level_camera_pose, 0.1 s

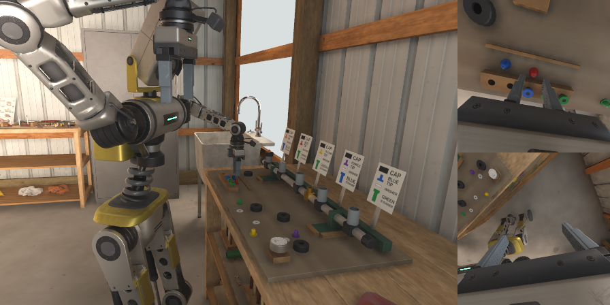R -101 31 619, 0 100 0, -20 0 -98, 110. L 46 425 1377, 0 100 0, 23 0 -97, 35. Base. Camera 499, 1 23 97, 100 -2 0
R475508405500600500480500402110 L512606594500600500523500403035 B500500500

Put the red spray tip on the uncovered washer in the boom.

L512609594
